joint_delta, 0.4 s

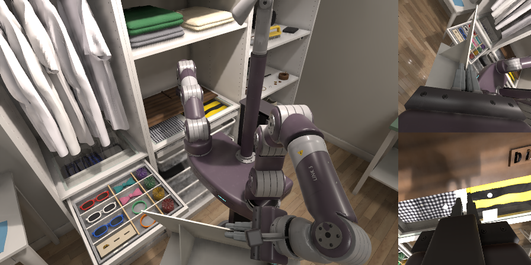R joints 119 51 7 66 0 50 -28, -200 -663 141, -5 -8 -100, -100 1 5, 14. L joints 50 -11 34 77 -138 -106 -88, 327 286 461, 23 -72 -65, -70 -59 40, 7. Torso joints 800. Base. Camera 537 453 959, -47 -62 -63, -78 63 -4

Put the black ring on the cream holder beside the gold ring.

R503509497490503505495500 L505491500506500495497493 B478489500
